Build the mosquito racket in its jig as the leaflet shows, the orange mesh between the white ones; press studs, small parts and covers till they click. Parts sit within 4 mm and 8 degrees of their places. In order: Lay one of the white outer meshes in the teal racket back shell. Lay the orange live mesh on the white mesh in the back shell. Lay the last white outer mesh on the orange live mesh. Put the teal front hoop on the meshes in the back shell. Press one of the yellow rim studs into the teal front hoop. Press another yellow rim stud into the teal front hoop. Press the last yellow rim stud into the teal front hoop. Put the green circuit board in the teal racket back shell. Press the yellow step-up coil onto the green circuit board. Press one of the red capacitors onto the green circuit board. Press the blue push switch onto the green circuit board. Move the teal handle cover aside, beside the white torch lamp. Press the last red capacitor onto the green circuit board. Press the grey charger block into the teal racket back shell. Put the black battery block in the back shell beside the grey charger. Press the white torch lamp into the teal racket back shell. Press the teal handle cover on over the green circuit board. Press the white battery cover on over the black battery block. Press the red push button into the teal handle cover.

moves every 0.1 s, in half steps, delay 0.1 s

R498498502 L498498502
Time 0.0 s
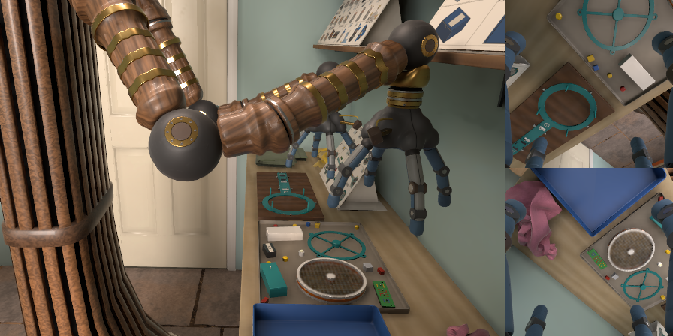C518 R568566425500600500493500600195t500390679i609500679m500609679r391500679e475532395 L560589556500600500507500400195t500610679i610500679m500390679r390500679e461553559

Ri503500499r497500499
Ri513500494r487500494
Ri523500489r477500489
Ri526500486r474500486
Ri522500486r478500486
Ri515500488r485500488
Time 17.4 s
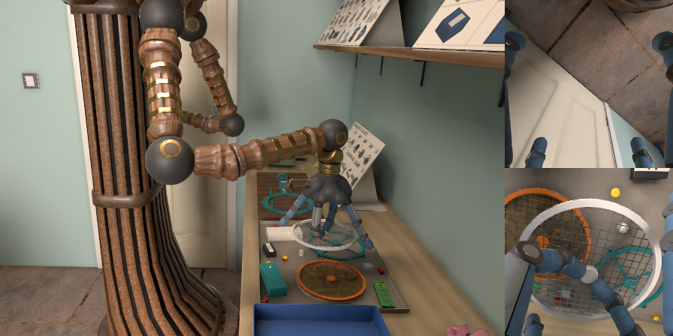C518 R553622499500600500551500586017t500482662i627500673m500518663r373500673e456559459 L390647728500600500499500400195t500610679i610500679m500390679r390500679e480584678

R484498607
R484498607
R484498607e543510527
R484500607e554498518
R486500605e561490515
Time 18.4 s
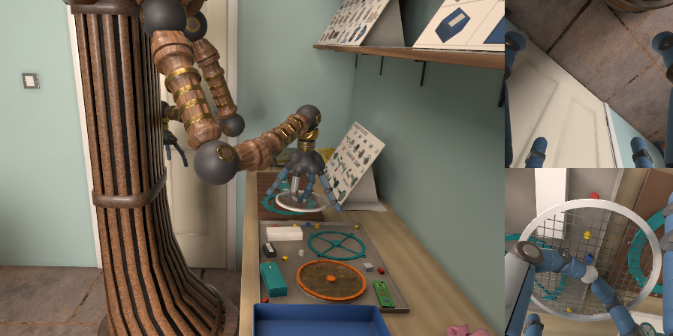C518 R545622558500600499553500585017t500482662i627500673m500518663r373500673e481565477 L390647728500600500499500400195t500610679i610500679m500390679r390500679e480584678

R484500605e551512566
R484498605e564496560
R486500603e563492562
R487506597e544504569
R486516585e525514567
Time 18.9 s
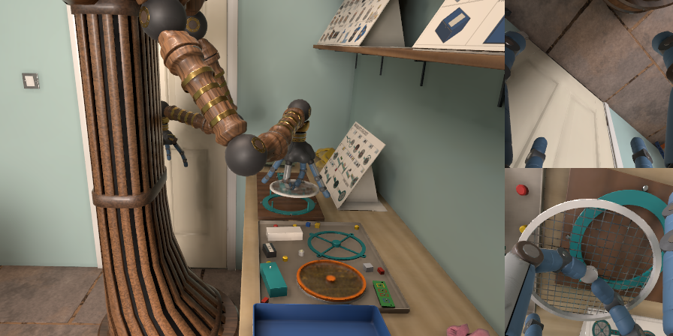C518 R541622587500600499553501585017t500482662i627500673m500518663r373500673e499565493 L390647728500600500499500400195t500610679i610500679m500390679r390500679e480584678

R490526553502500498500t500503499i505500496m500495496r495500496e509512541
R494530521
R498518502
hold
hold
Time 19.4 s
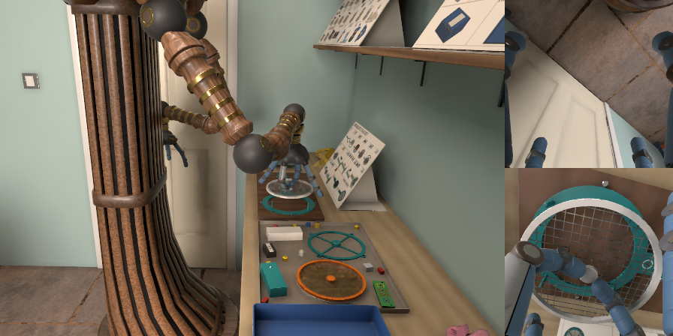C518 R539628600500600500554501584017t500481663i626500673m500518662r374500673e502567504 L390647729500600500499500400195t500610679i610500679m500390679r390500679e480584678

R498500498
R498502500
R496512500500502500500i507500495m499496498r493500495
R494522499500504500500m499497498
R494522497i508500494r492500495
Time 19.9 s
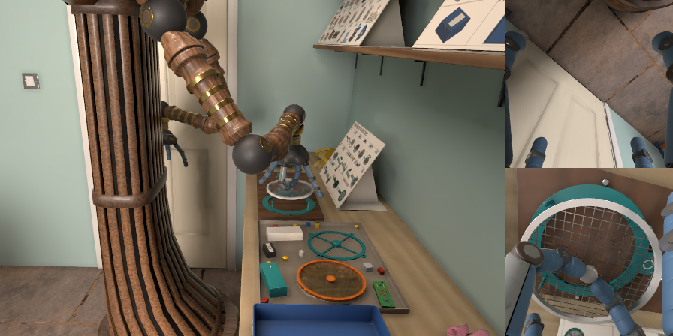C518 R539629600500600500554500584017t500481663i626500673m500518662r374500673e501568503 L390647729500600500499500400195t500610679i610500679m500390679r390500679e480584678

R496516498m500497498r492500495
R498512498i508500494
R498514498r495500496
R498520498
R498526500
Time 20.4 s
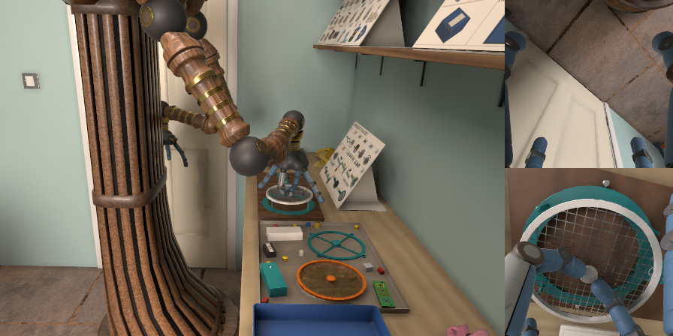C518 R539634600500600500555500584017t500482663i628500672m500518663r366500668e499569504 L390647729500600500499500400195t500610679i610500679m500390679r390500679e480584678

R498528498i507500495r502500501
R498526498r504500502
R498518498
R498510498i506500496r504500502
hold
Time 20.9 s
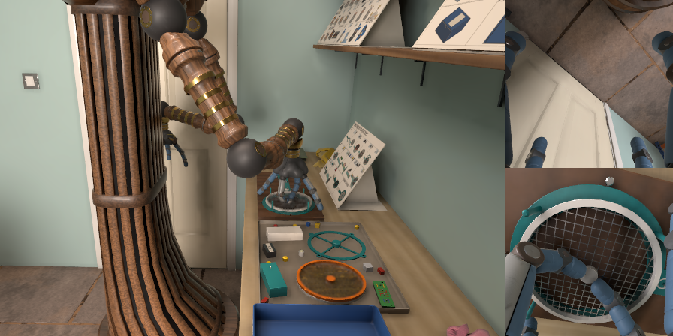C518 R539642600500600500555500584017t500482663i631500669m500518663r369500669e497571504 L390647729500600500499500400195t500610679i610500679m500390679r390500679e480584678

R498500500
hold
hold
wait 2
R498498496
R498500496
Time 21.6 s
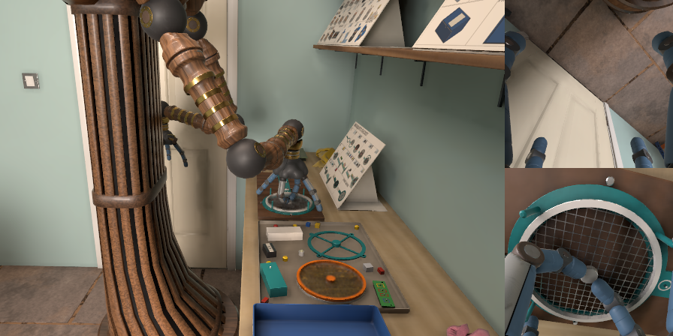C518 R539642600500600500555500584017t500482663i636500666m500519663r371500670e497571504 L390647729500600500499500400195t500610679i610500679m500390679r390500679e480584678

hold
hold
Rt500502498m501498498
Rt500501500m500499500
Rt500499500m500501500
Rt500498500
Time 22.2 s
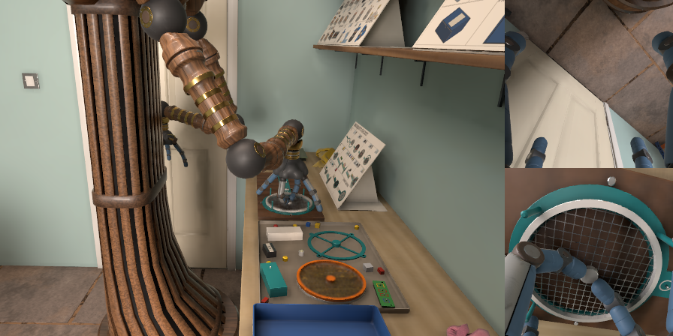C518 R539642600500600500555500584018t500482663i636500666m500519663r371500670e497571504 L390647729500600500499500400195t500610679i610500679m500390679r390500679e480584678

Rt500497500m500503500
Rt500496500i502500499m500504500r497500498
Rt500496500i505500495r490500494
Ri507500494r489500492
R498496498t500499500i505500496r489500492
R498480498i509500492r492500494
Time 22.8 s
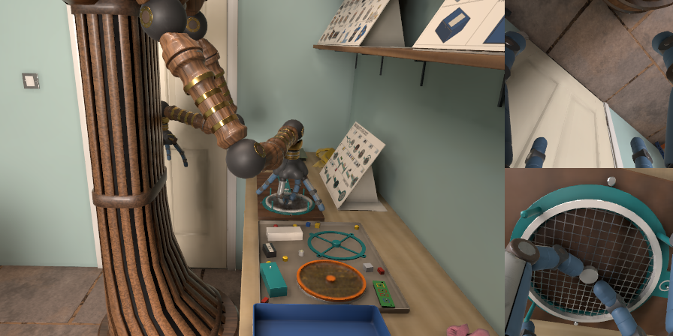C518 R539642600500600500555500584027t500477663i638500664m500523663r362500664e497571504 L390647729500600500499500400195t500610679i610500679m500390679r390500679e480584678

R498462496500502500500i505500496r494500495
R500446480500512500500i505500496
R505440458500524500500t500499500m500501500e493494473
R508454432500532500500r499500499e477496457
R510476415500536500500i502500498
